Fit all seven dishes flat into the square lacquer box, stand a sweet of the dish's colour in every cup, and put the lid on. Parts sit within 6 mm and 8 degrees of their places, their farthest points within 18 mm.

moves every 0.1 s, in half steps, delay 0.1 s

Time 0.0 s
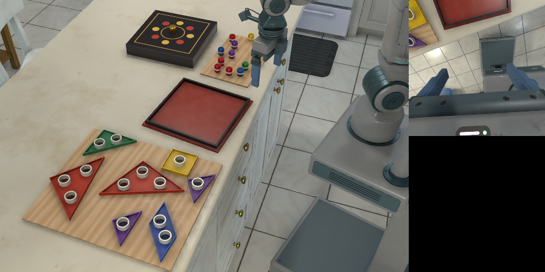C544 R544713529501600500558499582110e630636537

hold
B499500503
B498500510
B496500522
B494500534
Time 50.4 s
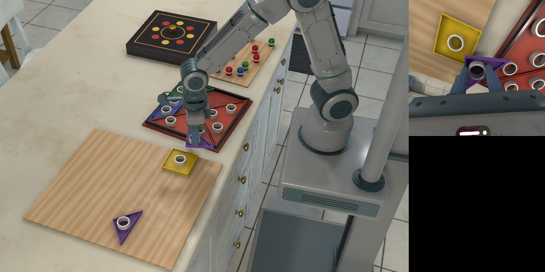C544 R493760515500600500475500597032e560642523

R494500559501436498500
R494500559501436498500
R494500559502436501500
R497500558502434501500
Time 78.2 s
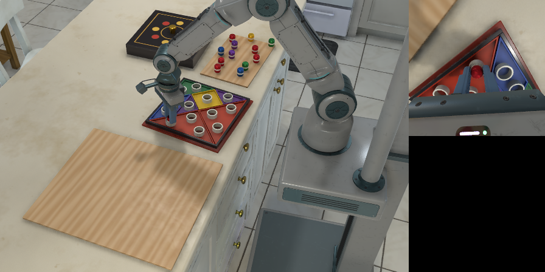C544 R474769544500600500449500586023e540652530

hold
R500500500500500500508
hold
hold
hold
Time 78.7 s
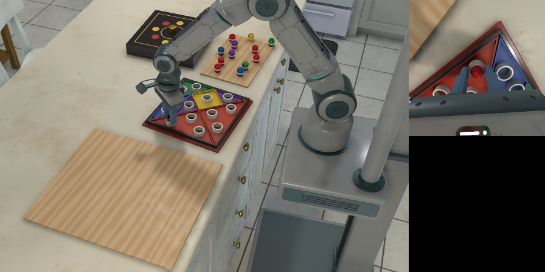C544 R474769544500600500449500586031e540653530

R500498500
R500490500
R502480504500500500506
R511464518
R522454538
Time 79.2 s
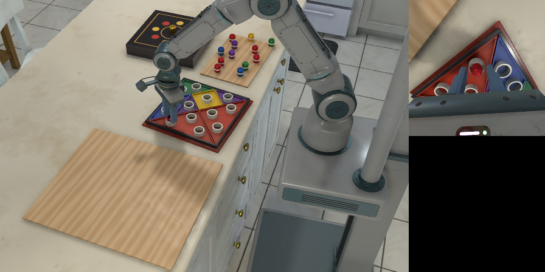C544 R475765545500600500449500586037e543651530

R539464569498502499500
R552482594498504499500
R559496610500504500500
R563498615502504501500
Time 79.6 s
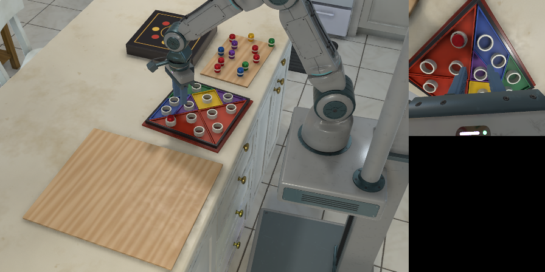C544 R485760564500600500451500587037e550647537

R565500616500504500500
R565500616500504500500
R562500617501504498500
R563500615501504498500
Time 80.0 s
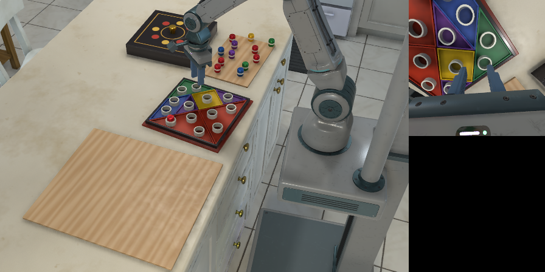C544 R498760589500600500453500588037e554646546

R562502612500504500500
R559504606502504501500
R546514584503504499500
R530524556e486516529
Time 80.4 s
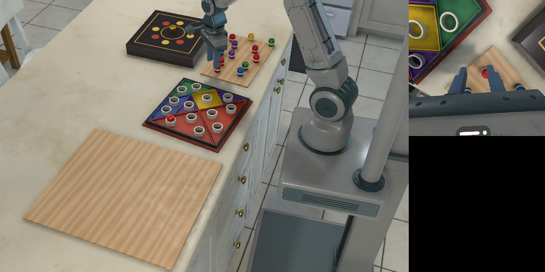C544 R511761611500600500456500590037e556649556

R514526529
R506518510
R502510501
hold
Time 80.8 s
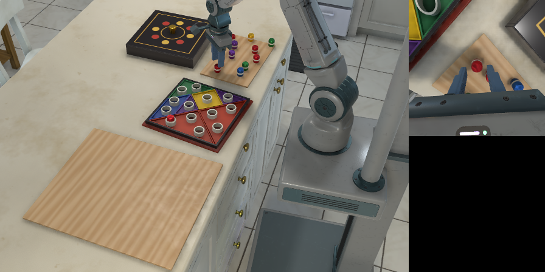C544 R513765615500600500456500590037e554651559

hold
hold
R500510500
R500522500
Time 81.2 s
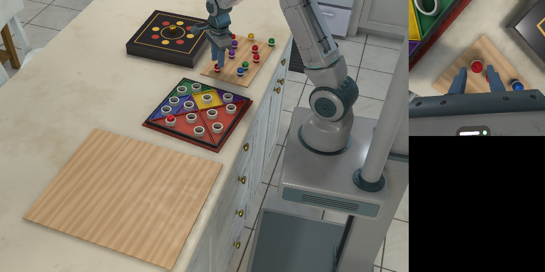C544 R512765614500600500456500590037e553651559

R500524500
R499518502
R500510500
hold
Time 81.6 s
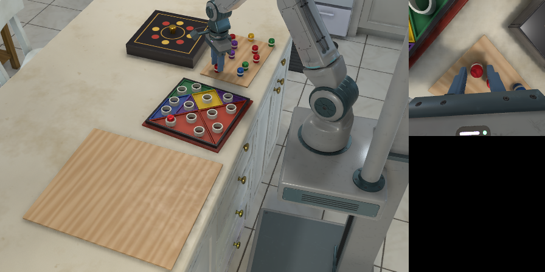C544 R512770614500600500456500590037e552652560

hold
R500498500500500500484
hold
R499500502
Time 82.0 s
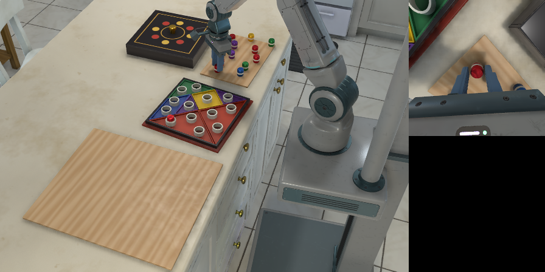C544 R512770614500600500456500590023e552652561

hold
hold
R500500500500502500497
hold
hold
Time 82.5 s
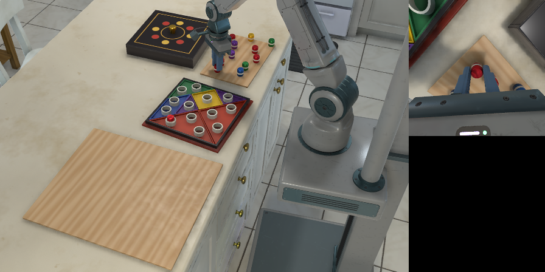C544 R512770615500600500457500590023e551652561

R501492498
R501478498
R499458490
R495446476
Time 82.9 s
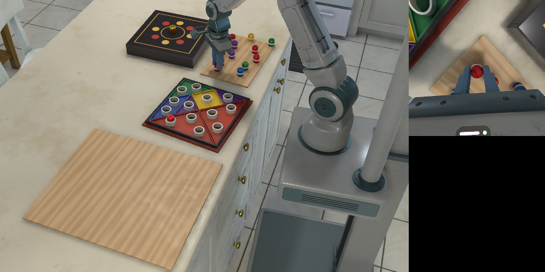C544 R512768614500600500457500590023e552652560

R490454446
R485472418
R480488394
R477496383
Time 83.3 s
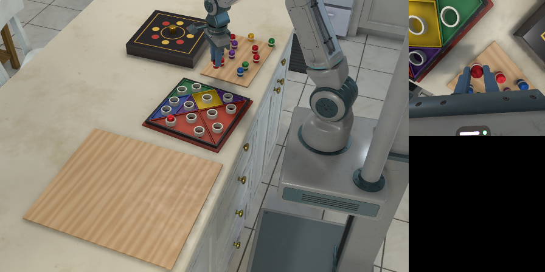C544 R510758601500600500457500590023e559645548

R477500380
R477502380497500501500
R477502380
R477500380
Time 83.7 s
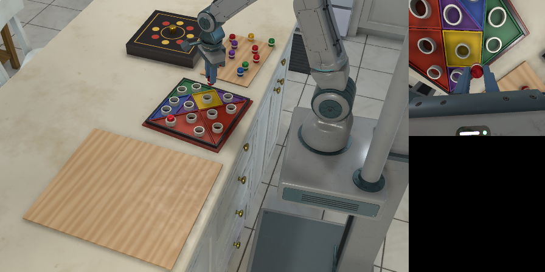C544 R505758575500600500457500590023e563642539

R477500380
R478500381
R477500383
R480500391
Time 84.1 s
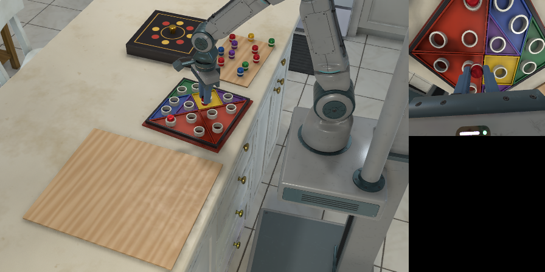C544 R501758552500600500457500590023e564641533

R483506414
R488512440
R495514469
R499512490
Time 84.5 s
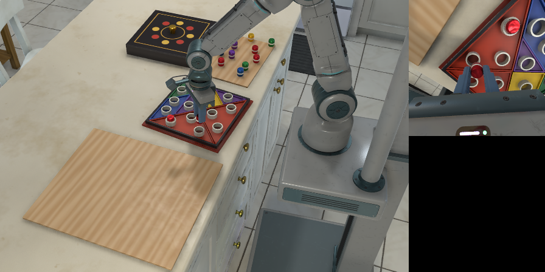C544 R497760532500600500457500590023e562641527

hold
hold
hold
R500506500
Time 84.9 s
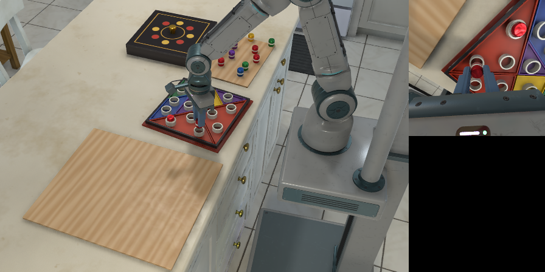C544 R497761532500600500457500590023e561641528

R498514499
R498520499
R500522500
R501520503
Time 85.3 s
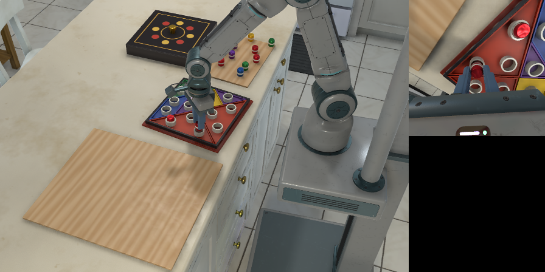C544 R497765532500600500457500590023e558643528

R499518502e486506492
R500514500
R501510498
hold
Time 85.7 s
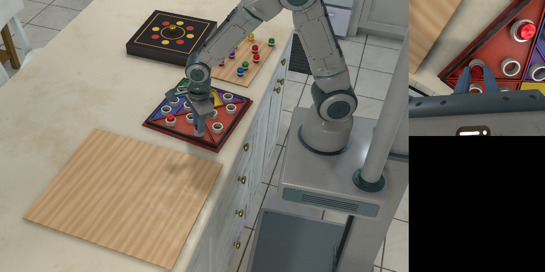C544 R497768532500600500457500590023e556644527

hold
R500500500
hold
R500500500500500500508
hold
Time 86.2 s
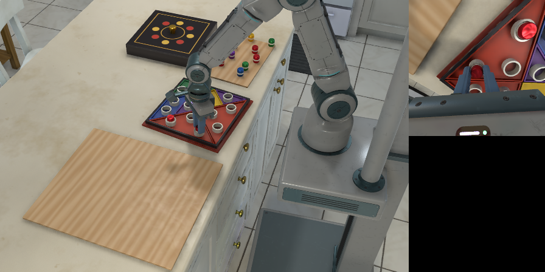C544 R497769532500600500457500590031e556644527

R500498500
R500490500
R502480504500500500506
R509464517
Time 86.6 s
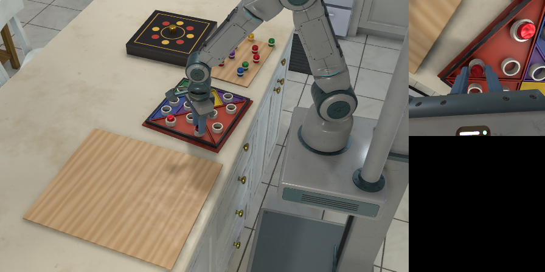C544 R497767532500600500457500590037e557643527

R517456535
R530466564500502500500
R541484588500504500500
R546496600500504500500
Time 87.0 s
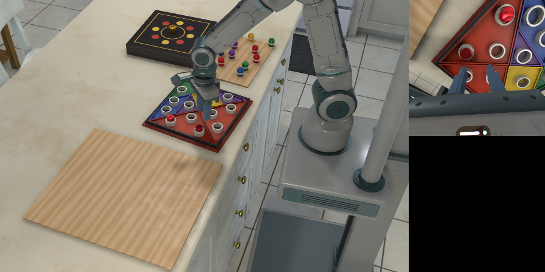C544 R502760542500600500458500591037e564640529

R549500604500504500500
R550500605501504498500
R551500608
R551500608500504500500
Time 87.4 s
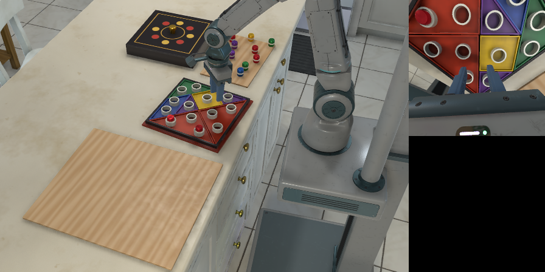C544 R513759568500600499460501592037e569639536

R551500608
R549500607503504499500
R550500605503504499500
R550500602
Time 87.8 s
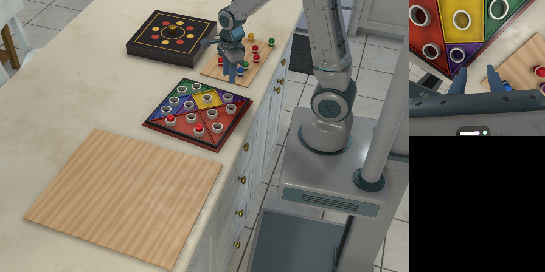C544 R523760588500600500463500593037e569640541

R547502599500502500500
R536516578500504500500
R525526553
R513524526
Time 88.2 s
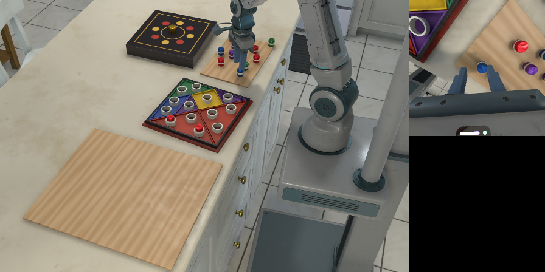C544 R532762607500600499465501594037e567643550

R504518509503500499500
R500510500
hold
hold
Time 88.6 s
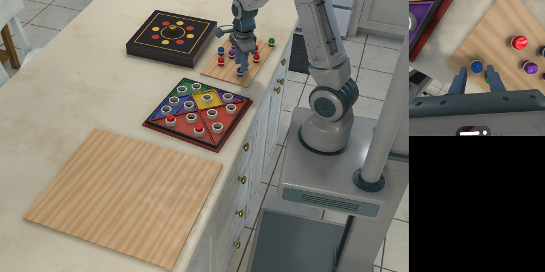C544 R533765609500600500465500594037e564644553

hold
R500512500
R500522500
R500522500
R500516500
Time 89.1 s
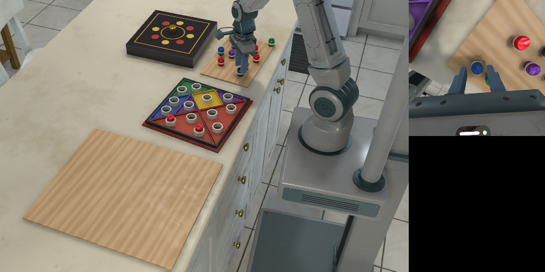C544 R533768609500600500465500594037e563645555

R500510500
hold
hold
R500498500500500500484
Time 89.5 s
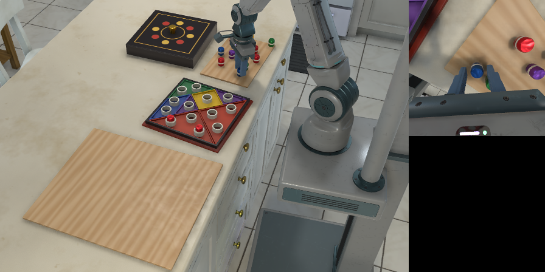C544 R533770609500600500465500594037e562646556

R500500500
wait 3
R500500500500500500497
hold
hold
R500492500
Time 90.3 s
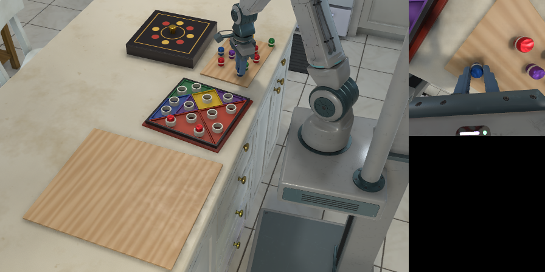C544 R533770609500600500465500594023e562646556

R498480499
R492460493
R484446484
R460456465
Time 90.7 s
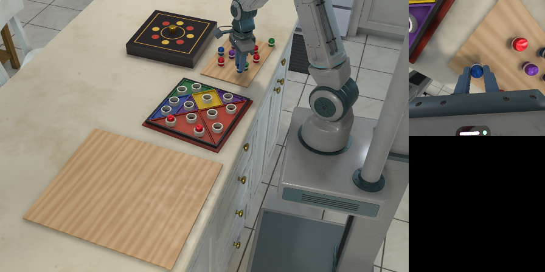C544 R532764608500600500465500594023e564644553

R437474450
R419490437
R410498428
R408500424
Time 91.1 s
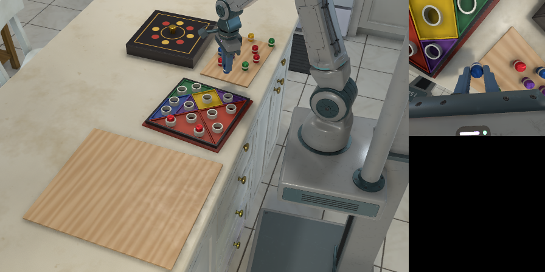C544 R515759594500600500465500594023e563643546

R408500424
R408500424e459512474
R408500424e456514472
R408500424e455518474
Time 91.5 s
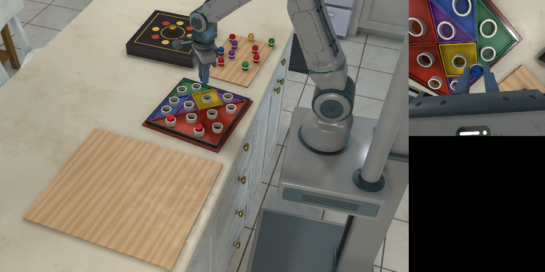C544 R495759578501600501465500594023e554645540

R409500425497500501500e456520477
R410498428
R414500432
R434506446
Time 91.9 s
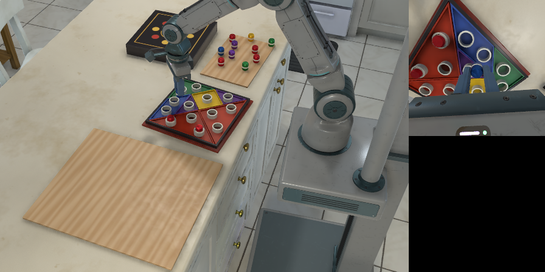C544 R476759562501600500465500594023e544650535

R456512463
R478514483
R491512495
R498506499
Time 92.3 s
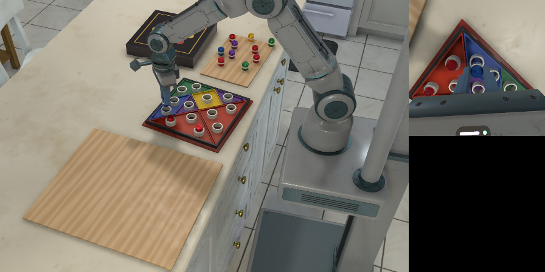C544 R470761557501600500465500594023e540653533

hold
hold
R500508500
R500514500
R500520500
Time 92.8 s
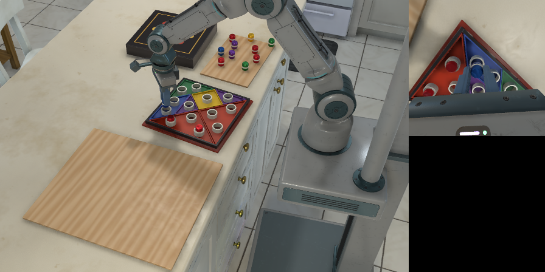C544 R470762557500600500465500594023e539653533

R500522500
R500522500
R500518500
R500514500
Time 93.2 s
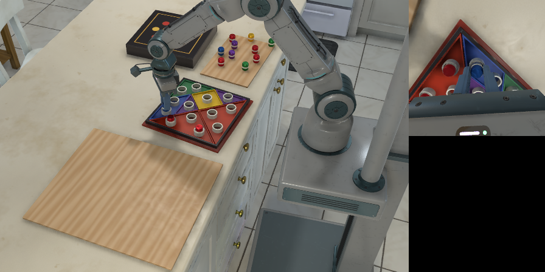C544 R470767557500600500465500594023e537655534

R500510500
hold
hold
R502502501500500500508
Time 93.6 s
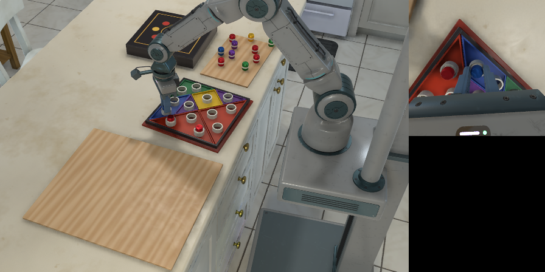C544 R470769557500600500465500594023e536656534

hold
R499498502
R499488502
R502478504500500500506
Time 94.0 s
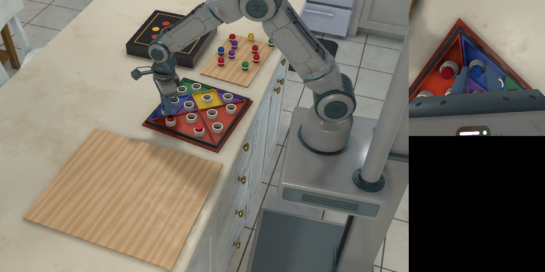C544 R470769557500600500465500594031e536655534

R513464517
R526454536
R545464565
R562482589
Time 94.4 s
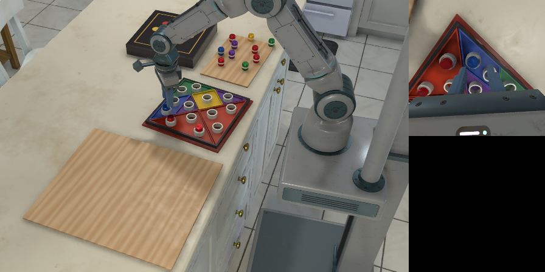C544 R473761562500600500465500594037e543651537

R572496604
R575500610
R577500611
R577500611
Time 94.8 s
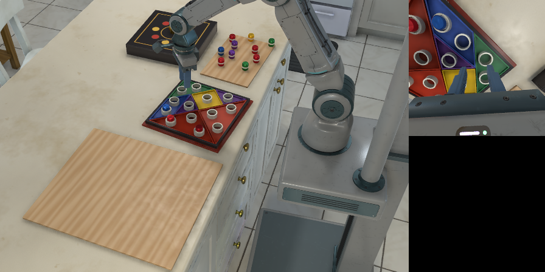C544 R489760585500600499465501594037e549649546

R575500610502500501500
R576500608e514504540
R574500607
R569504600501500498500
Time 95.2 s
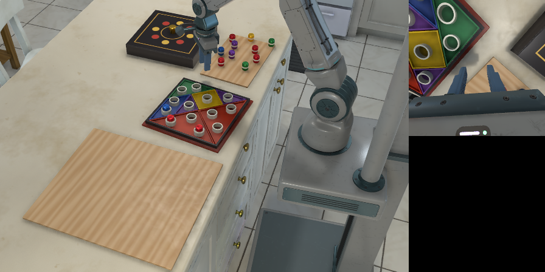C544 R503760606499600499465500594037e553649553

R555516580
R537524556
R519524527
R507518508
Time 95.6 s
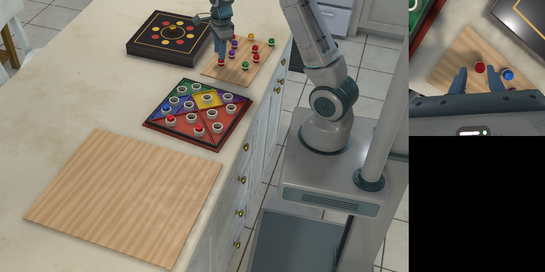C544 R516763624500600499465501594037e553653563

R500510500
hold
hold
hold
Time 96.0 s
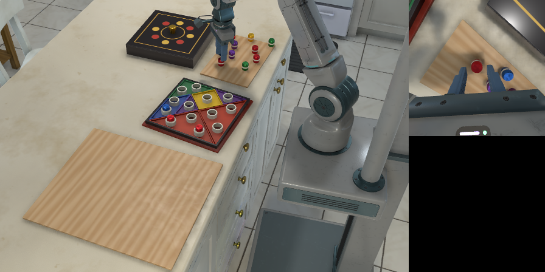C544 R516765624500600500465500594037e553653564

R500512500
R500522500
R500524500
R500518500
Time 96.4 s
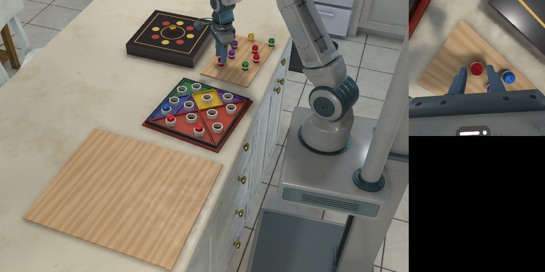C544 R516769624500600500465500594037e552654565

R500510500
hold
hold
R500500500500500500484
hold
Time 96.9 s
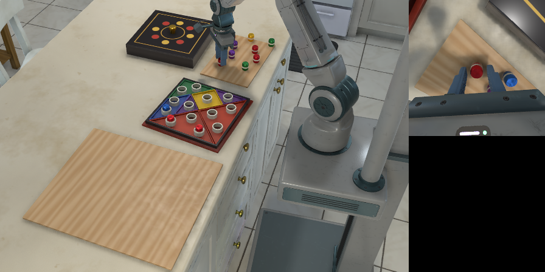C544 R516770624500600500465500594037e551655566

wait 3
R500500500500500500497
hold
hold
R500490500
R501478498
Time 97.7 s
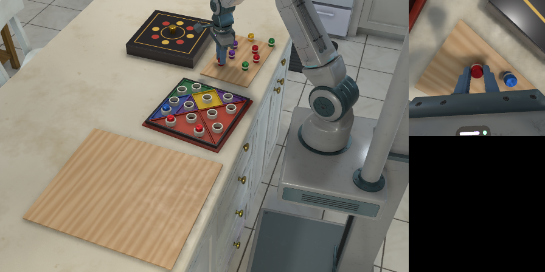C544 R516769624500600500465500594023e551655565

R500458488
R499446474
R498454443
R495470412
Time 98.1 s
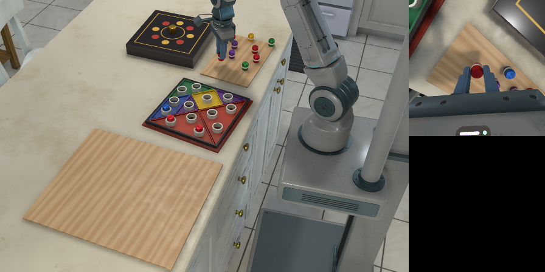C544 R516760618500600500465500594023e556649559

R493486388
R493496376
R492502373
R492502373
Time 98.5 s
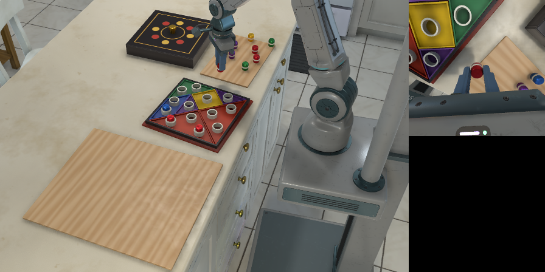C544 R514758596500600500465500594023e561644548

R493500371
R493500371
R493500371
R492500373
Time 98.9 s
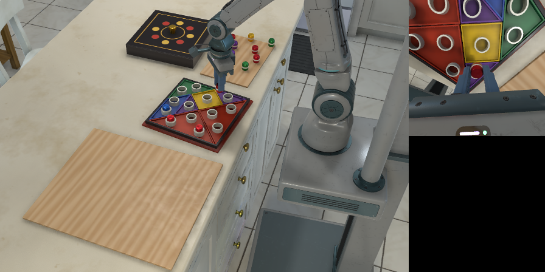C544 R513758568500600501465499594023e569639537

R493500376
R493500383
R496506407
R496512438
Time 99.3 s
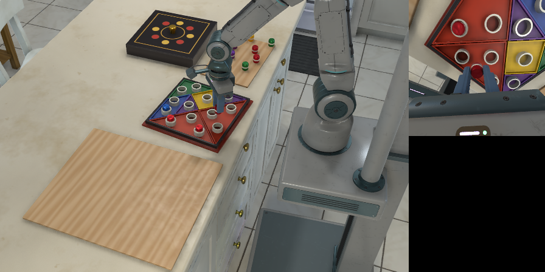C544 R512759541500600501465499594023e574638530

R497514468
R498512487
hold
hold
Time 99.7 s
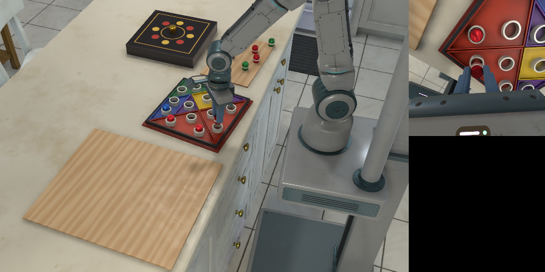C544 R511761536500600500465500594023e572638529

R499500502
hold
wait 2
R500508500
R500516500
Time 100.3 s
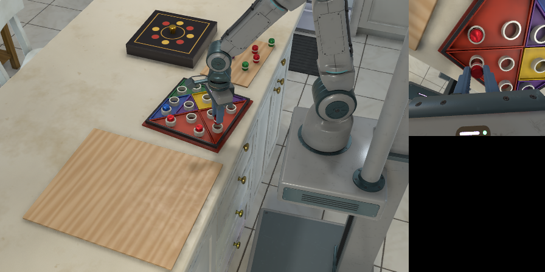C544 R511761536500600500465500594023e572638529

R500520500
R500520500
R500520500
R500520500
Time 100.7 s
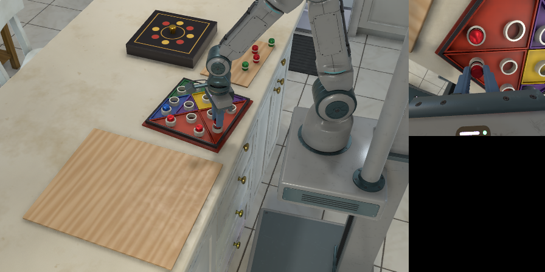C544 R511766536500600500465500594023e569639529

R500514500
R500508500
R500504500
R500502500
